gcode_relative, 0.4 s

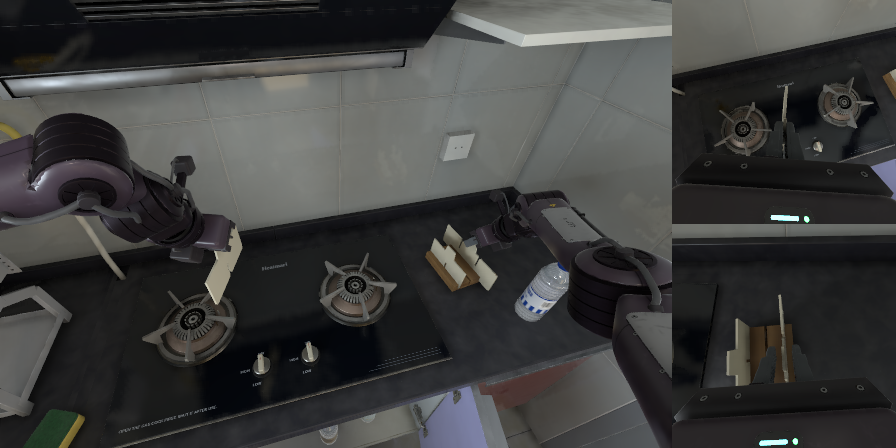R 733 -398 883, 47 19 -86, 36 -93 -1, 22. L 508 213 1118, 50 -5 -87, -10 -100 0, 3. Base. Head 0 44. Camera 140 0 1524, 72 0 -69, 0 -100 0

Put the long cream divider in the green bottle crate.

T1 G91 G1 X-0.4 Y0.5 Z-12.2 A-0.3 B-0.2 C0.1 S19.7
T2 G91 G1 X-0.4 Y0.0 Z0.2 A0.0 B0.0 C0.0 S0.0
